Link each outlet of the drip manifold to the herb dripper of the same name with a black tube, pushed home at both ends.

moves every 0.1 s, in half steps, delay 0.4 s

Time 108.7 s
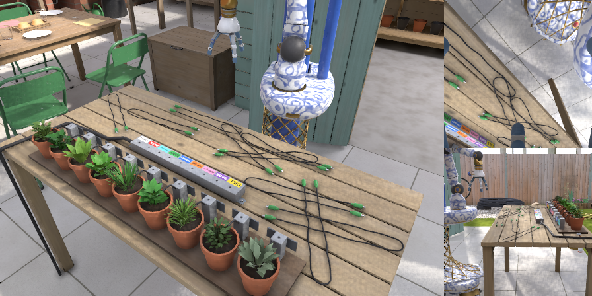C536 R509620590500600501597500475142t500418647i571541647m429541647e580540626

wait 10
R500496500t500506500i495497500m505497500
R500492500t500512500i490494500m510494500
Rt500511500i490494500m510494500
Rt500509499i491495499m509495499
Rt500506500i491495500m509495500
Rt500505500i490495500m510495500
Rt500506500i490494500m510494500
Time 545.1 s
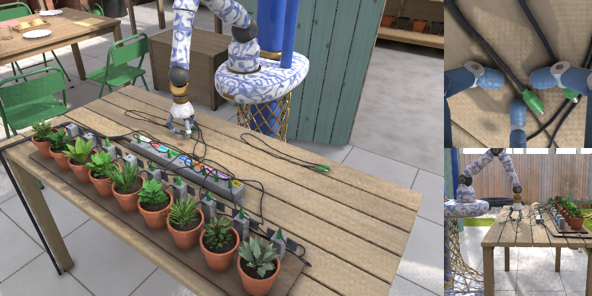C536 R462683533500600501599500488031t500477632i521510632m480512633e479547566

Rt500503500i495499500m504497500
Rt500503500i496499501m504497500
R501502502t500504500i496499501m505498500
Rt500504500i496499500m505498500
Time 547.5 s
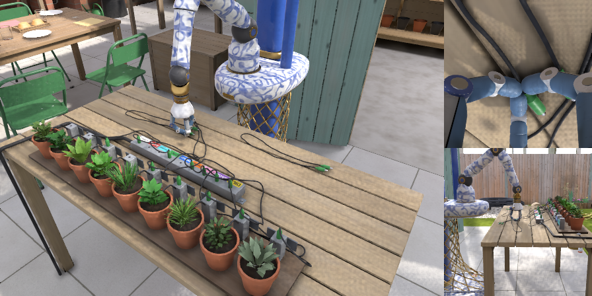C536 R462682533500600500599500488002t500496633i511507632m492506633e479547566

R495472503m504497498
hold
hold
hold
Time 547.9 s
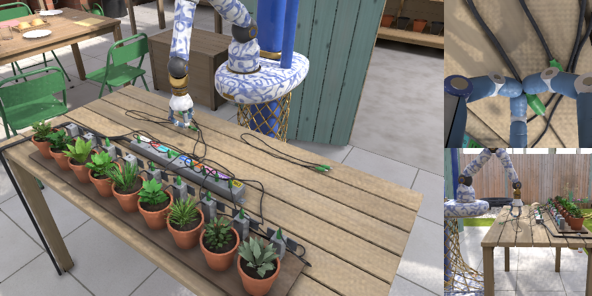C536 R461673534500600500599500488003t500496633i511507632m492505633e482540572

Rm504497497
hold
R500498500
R499484496498506501500
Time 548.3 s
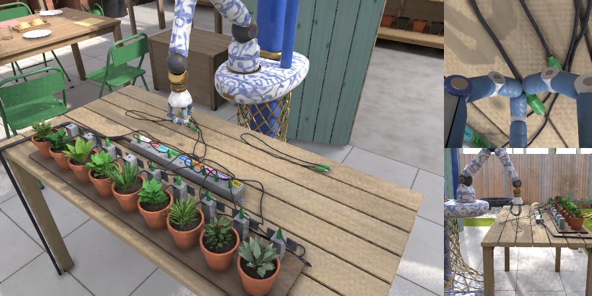C536 R461671534500600500599500488002t500496633i512507632m492505633e482540573

R497470492497518502500
R495462486491544504500
R494462477485568506500
R493466476481576504500i496497498m504497497
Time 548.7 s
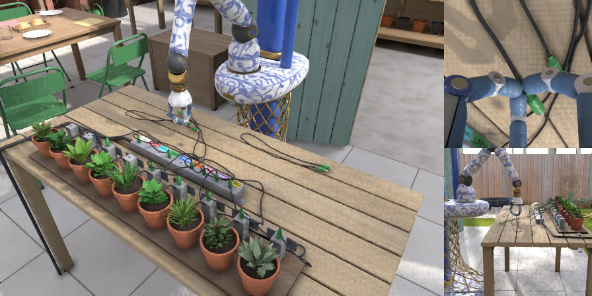C536 R461670533500600500599500486002t500496632i511507632m492505633e483539573

R490470473478580501500t500504497i496497497m505497496
R489472471477580499500i495496496m506496495
R492476471478578496500t500505497i494496496
R492478471477578495500t500505497i494496496m507496495
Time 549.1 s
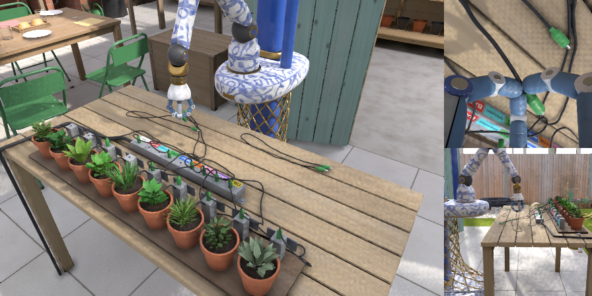C536 R459662529494599491583500445002t500496632i511507632m492505633e490534575

R489480471473576493500
R488480469471576491500
R488482469470576489500
R489484468468576486500
